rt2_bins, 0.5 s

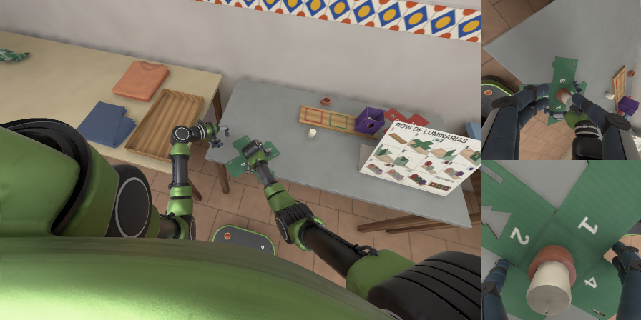R 550 69 5, 1 0 -100, -100 1 -1, 126, tips 0 -86 138, 12 81 142, -12 83 140. L 537 229 169, 38 -35 -86, 67 -54 52, 33, tips 0 25 145, 12 -25 146, -12 -25 147. Base. Camera 94 18 908, 43 12 -90, 27 -96 0

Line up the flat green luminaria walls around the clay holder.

0 129 116 131 129 125 100 0 128 129 129 128 128 128 128 126 129 127 128 128 128 128 128 188 128 128 128 128 128 128 128 128 128 128 128 128
